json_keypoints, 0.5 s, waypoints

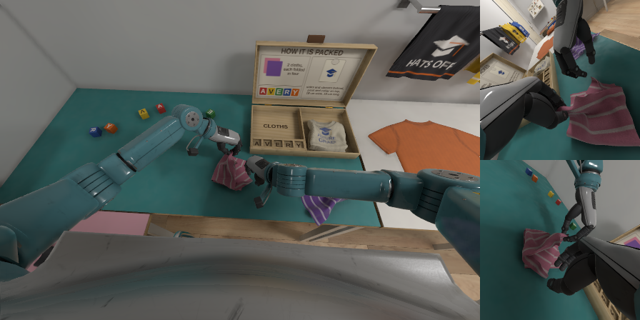R 377 -30 845, 5 4 -100, 84 54 6, 28, tips 15 25 124, 21 68 125, 4 69 126. L 467 58 852, 1 -4 -100, -23 97 -4, 0, tips 15 -42 122, 21 -57 124, 4 -55 124. Base. Head 3 60. Camera 112 4 1418, 50 3 -87, 6 -100 0
{"right": {"points": [371.5, -34.4, 964.5, 356.9, -42.9, 843.2, 397.5, -16.7, 846.2], "thumb": [15.5, 25.0, 124.3], "index": [21.0, 68.0, 125.5], "middle": [4.5, 68.9, 125.6]}, "left": {"points": [466.1, 62.8, 971.7, 464.5, 67.9, 851.4, 469.0, 48.4, 852.2], "thumb": [15.2, -42.3, 122.0], "index": [20.5, -56.8, 124.4], "middle": [4.1, -54.8, 123.9]}, "base": [0.0, 0.0, 0.000], "head": [0.056, 1.048]}

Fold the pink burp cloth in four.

{"right": {"points": [374.6, -27.2, 959.1, 359.3, -36.0, 838.0, 400.3, -11.1, 840.6], "thumb": [15.4, 25.4, 124.3], "index": [21.0, 67.9, 125.5]}, "left": {"points": [466.1, 76.4, 974.9, 464.1, 81.7, 854.6, 470.3, 62.5, 855.4], "thumb": [16.6, -50.3, 119.0], "index": [20.1, -48.8, 121.3], "middle": [4.2, -52.9, 123.0]}, "base": [0.0, -0.1, 0.000]}
